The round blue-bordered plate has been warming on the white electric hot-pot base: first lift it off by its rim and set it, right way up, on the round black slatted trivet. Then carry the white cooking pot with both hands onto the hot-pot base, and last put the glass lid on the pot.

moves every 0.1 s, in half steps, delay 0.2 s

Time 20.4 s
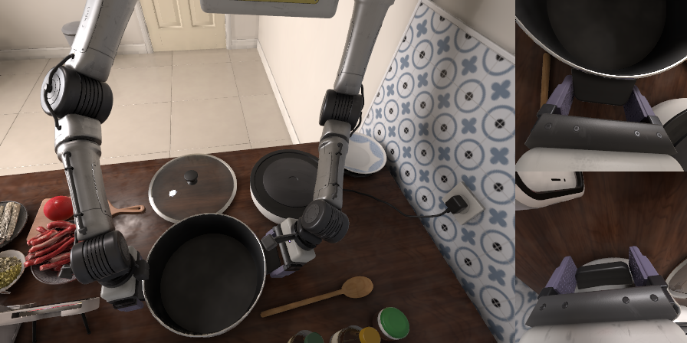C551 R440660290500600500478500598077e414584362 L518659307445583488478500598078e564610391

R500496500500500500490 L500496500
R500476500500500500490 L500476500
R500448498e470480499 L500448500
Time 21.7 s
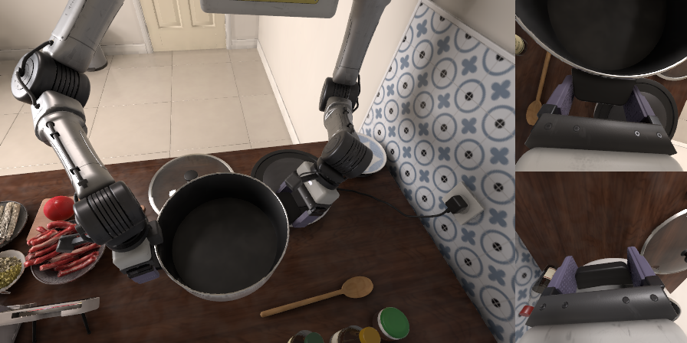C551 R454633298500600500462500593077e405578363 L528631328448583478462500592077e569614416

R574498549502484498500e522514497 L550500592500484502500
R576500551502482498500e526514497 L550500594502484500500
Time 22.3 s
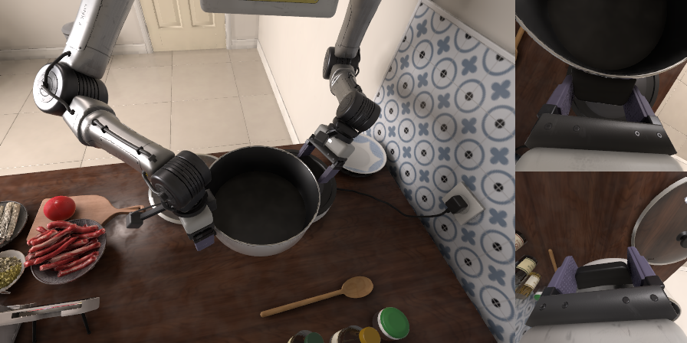C551 R477633314499600500446500584077e412584363 L545632358453583469445500583077e576607452

R582500558502482498500e546522498 L546502594500484500500
R582498556502482498500e550520498 L546502592500486502500
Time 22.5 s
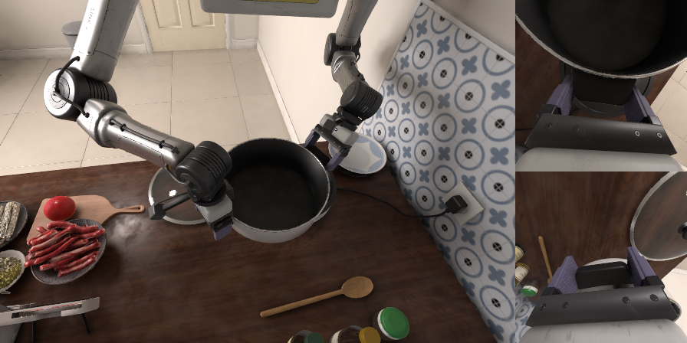C551 R485633320499600500441500580077e416586363 L550632368455583466440500580077e577601465

R576502551500484498500e548520498 L543504582500486502500
R564506543500486498500e544518500 L535508570500488500500
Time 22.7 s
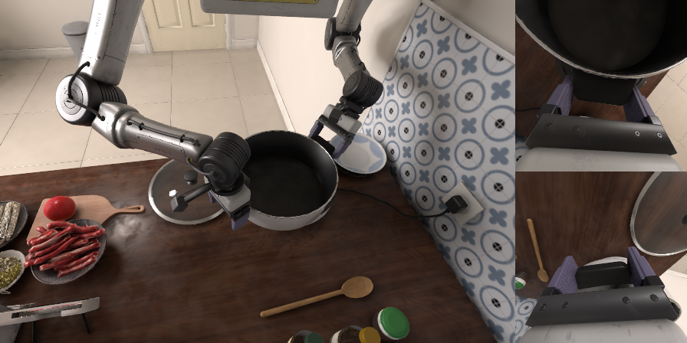C551 R494633326499600500435500576077e421589363 L555632378458583463435500576077e578593477

R543512528500490498500e530512503 L520514545500492500500
R523516513500494498500 L507518524500496502500
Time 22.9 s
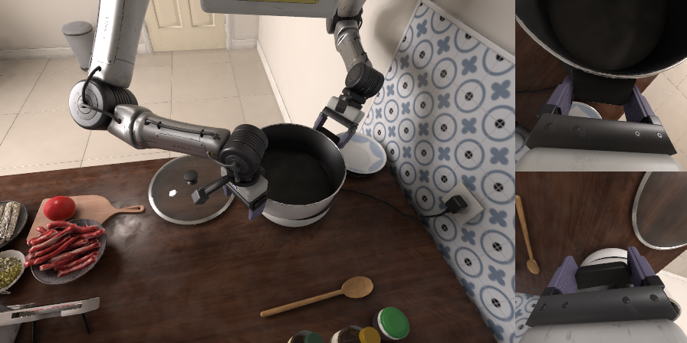C551 R502634332499600500431500572077e426591362 L561633388460583461430500572077e578584487

R510512502 L500512508
R504504500502498498500
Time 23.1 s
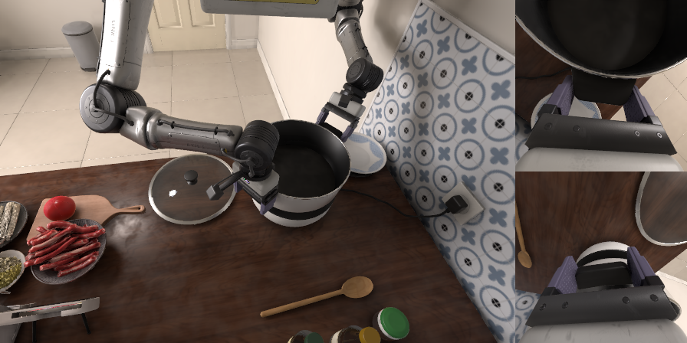C551 R507635335499600499428500569077e430592362 L563634393462583459427500569077e578578492

hold
hold
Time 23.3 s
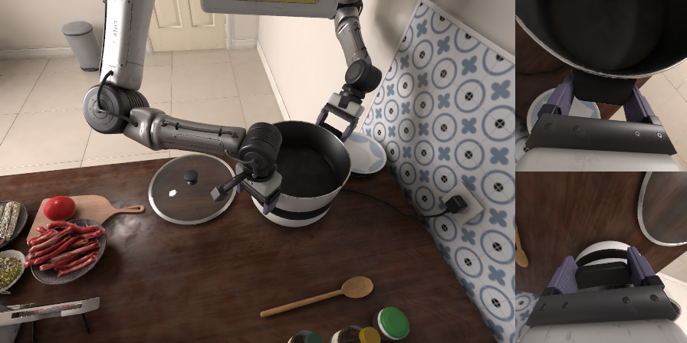C551 R508637336499600500427500569077e431593363 L564636395462583459427500568077e578577493

R502508498 L498510498
R502518496 L498520496
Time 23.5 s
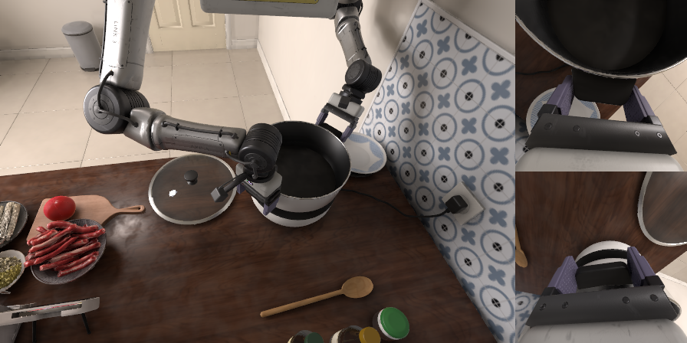C551 R508637336499600500427499569077e431593363 L564636395462583459427500568077e578577493

R502520498 L498522496
R500516498 L498518498
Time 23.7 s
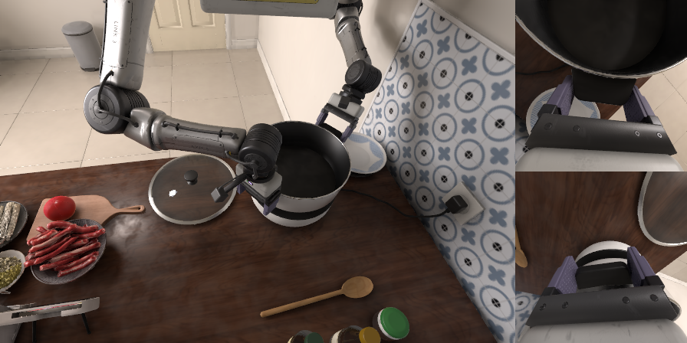C551 R508638336499600500427499569077e431593363 L564636395462583459427500568077e578577492

R502510498 L498512498
R502506498 L498508498
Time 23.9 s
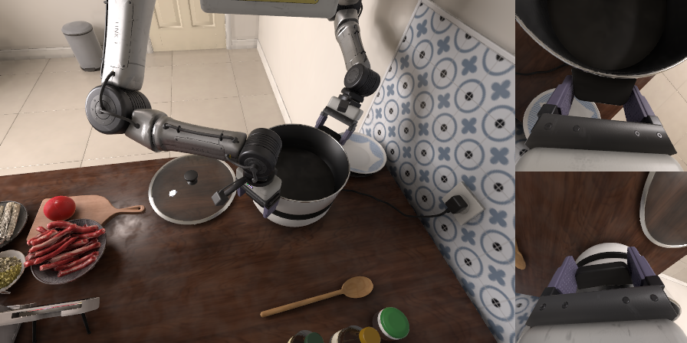C551 R508640336499600500427499569077e432593364 L564639394462583459427500568077e578578492

hold
hold
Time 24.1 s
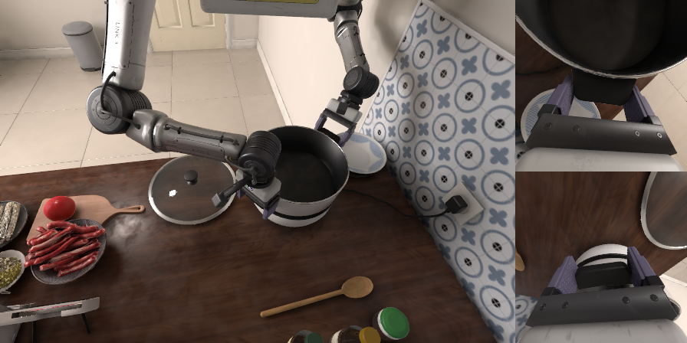C551 R508642336499600500427499569077e432594364 L564641394462583459427500568077e578578491

hold
R500502500500500500517 L498502498500502502517
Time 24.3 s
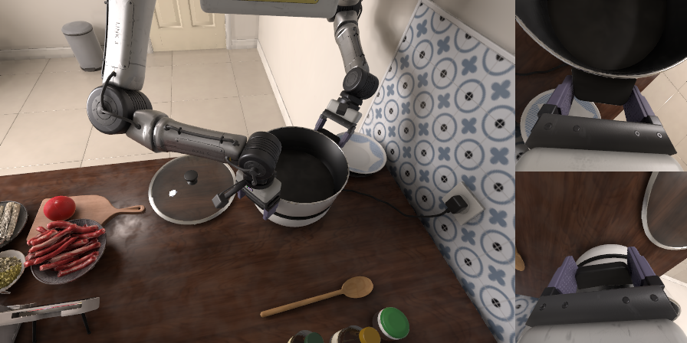C551 R508642335500600500427500568077e432594364 L564641394462583459426500568077e577578491

hold
hold
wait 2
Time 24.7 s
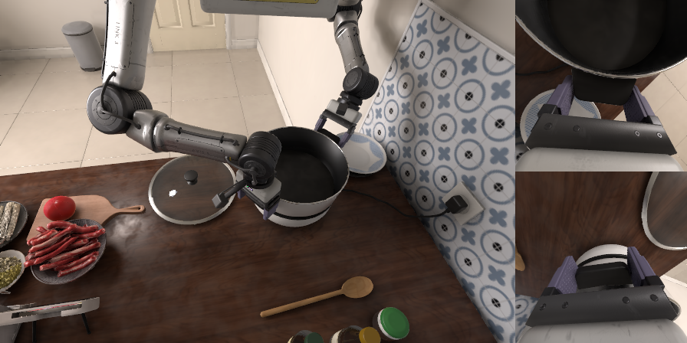C551 R508642335500600500427500568077e432594364 L564641394462583458426500568077e577578491

hold
hold
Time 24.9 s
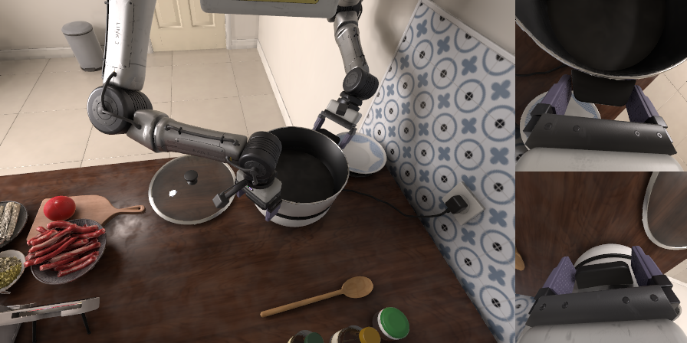C551 R509642335500600500427500568093e432594364 L563641394462582459427500568092e578579491

L500500502
hold
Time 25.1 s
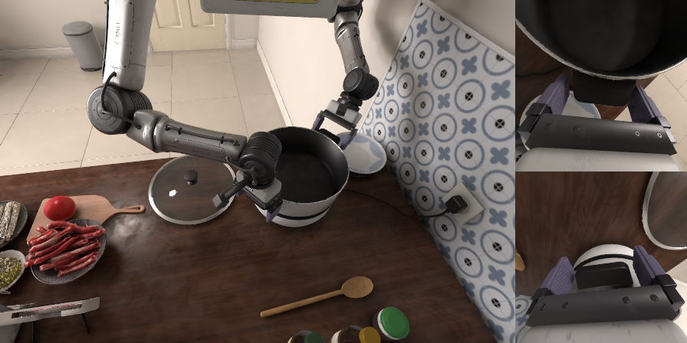C551 R508642335500600500427500568094e432594364 L563641394461582459427500568094e578579491

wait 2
R500478500 L500474500
R496454504 L502450502
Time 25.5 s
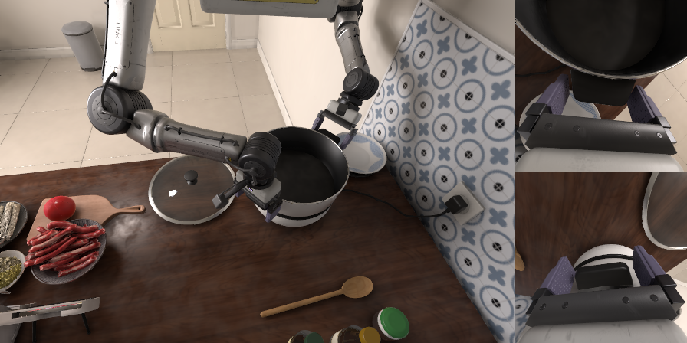C551 R508642335500600500427500568094e432594364 L563641394461582459427500568094e578579491

R481440513502500496500 L511440512
R463444526506500494500e450486504 L521444523
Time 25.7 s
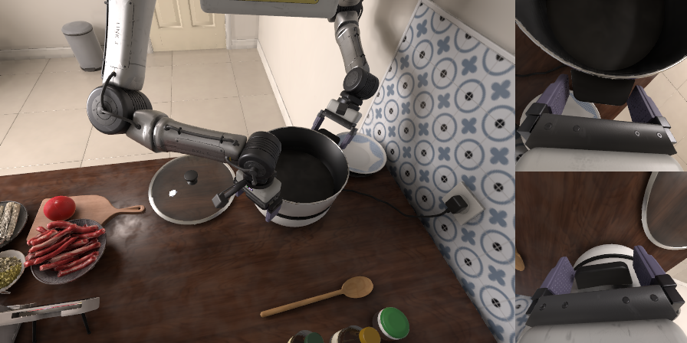C551 R508641336500600500427500568094e432594364 L563639394461582459427500568094e578578491

R440470543512500491500 L523462527
R426500553515500487500 L519484521
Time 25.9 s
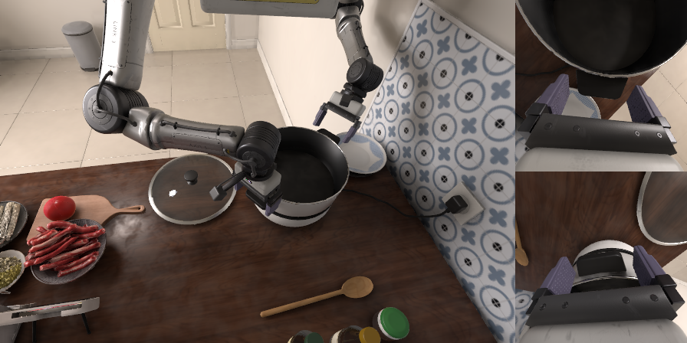C551 R507634337501600500427501568094e429593364 L565633395461582459427500568094e579575494

R417516559517500485500 L509496512
R419516561517500485500
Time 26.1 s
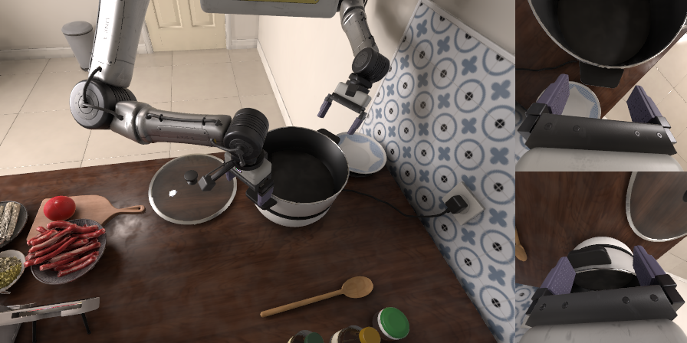C551 R501630341504600504427500568094e422591366 L567628398461583459427500568094e581571496

R419516559517500485500
R419516559517502485500
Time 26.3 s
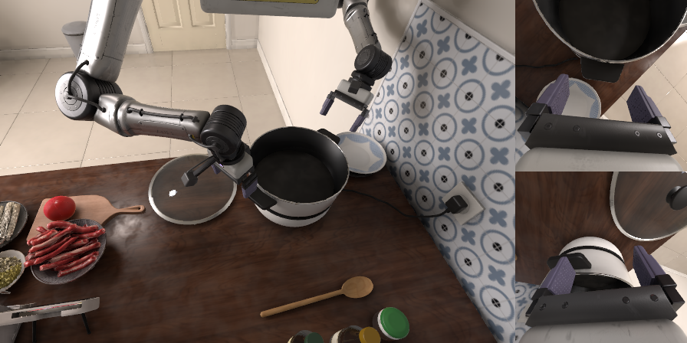C551 R492632347510599510427501568094e412591372 L568627399461582459427500568094e582569497

R419516559517502485500
R421518559517500485500e422452557
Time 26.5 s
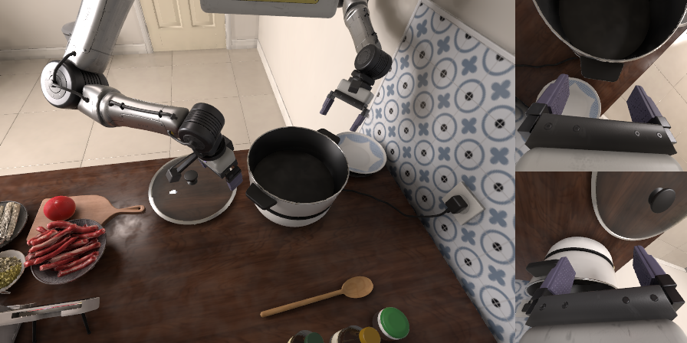C551 R484633354516597516427501568094e402589380 L569627400461582459427500568094e582569498

R428530553517500487500
R436544547517500487500
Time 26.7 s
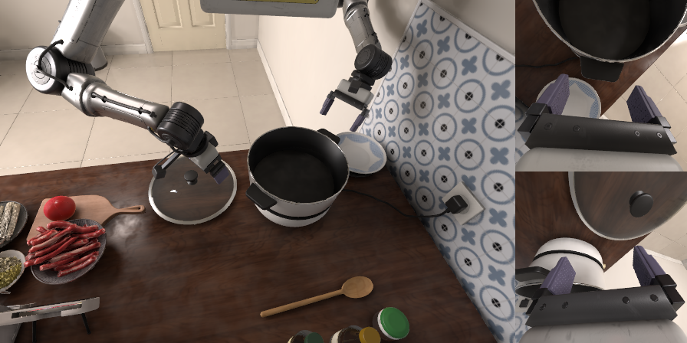C551 R475635360522595522428501569094e393585387 L568627400461582459427500568094e582569498

R455556534515500487500
R473560521510500490500
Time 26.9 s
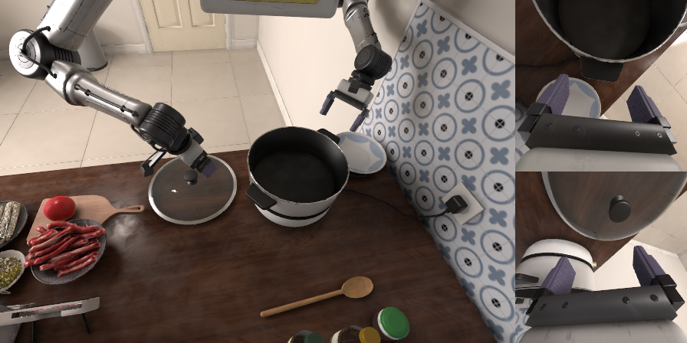C551 R467638366527592527428500569094e385579393 L568627399461582459427500568094e582569498

R490548510
R498532504502500498500
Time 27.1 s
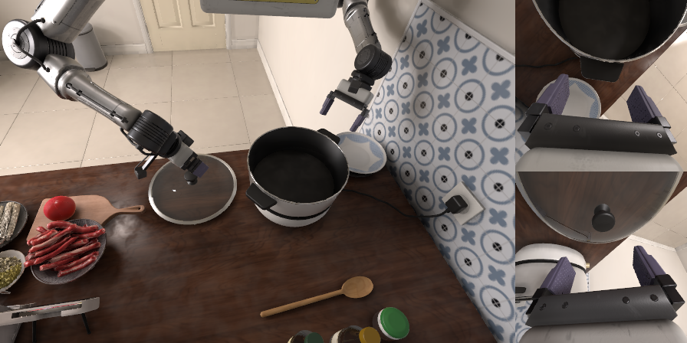C551 R461644370531589532428500569094e382577397 L568627400461582459427500568094e582569498

R500516502
hold
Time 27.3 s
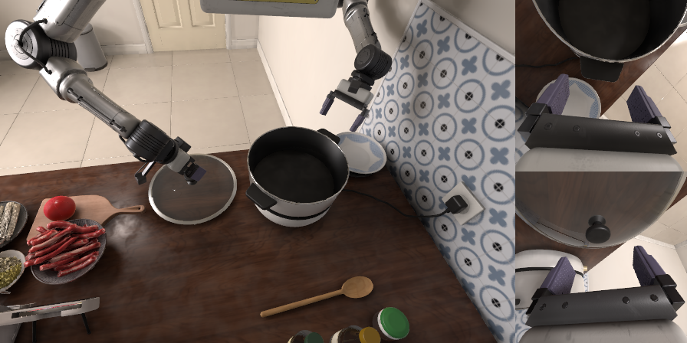C551 R460649371533588534428500569094e382578399 L568627399461582459427500568094e582569498

hold
hold
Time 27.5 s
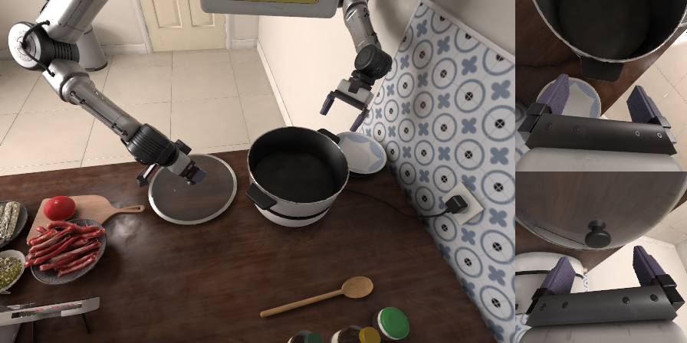C551 R460651372534588535428500569094e383579399 L569627400461582459427500568094e582569498

R500518498500500500466
R500538498
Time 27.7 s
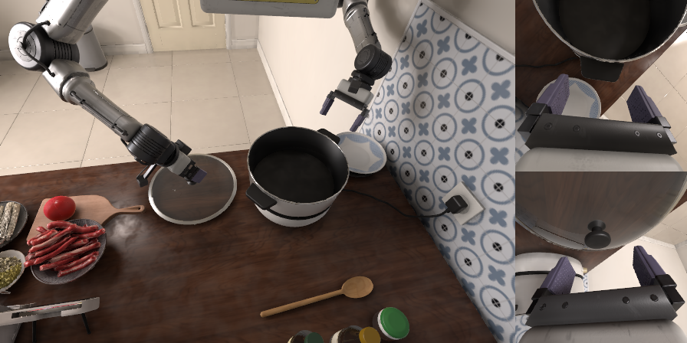C551 R460651372533588535428500569094e383579399 L568627399461582459427500568094e582569498

R502544500
R502540498
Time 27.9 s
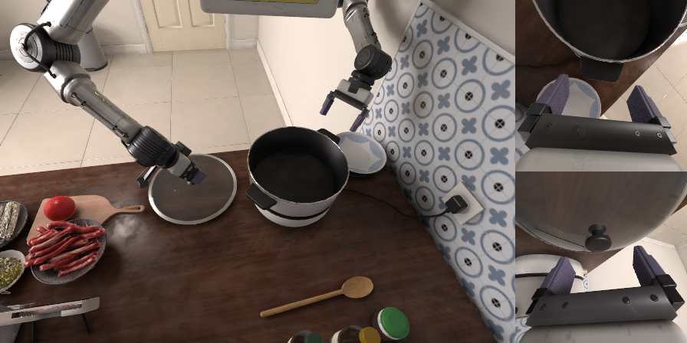C551 R460654371533588535428500569094e383580399 L568627399461582459427500568094e582569498

R498530498
R498520500
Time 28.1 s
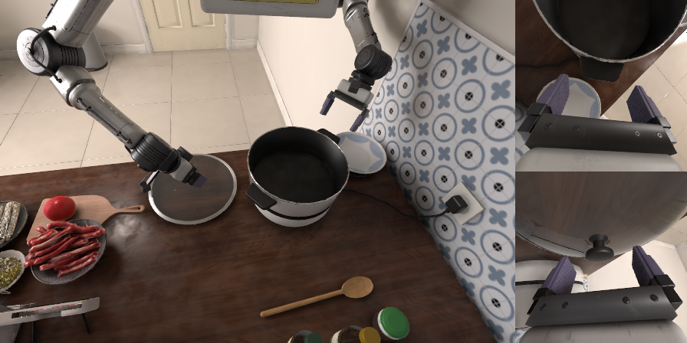C551 R460659371534587535428500569087e385582399 L569627400461582459427500568094e582569498

hold
hold
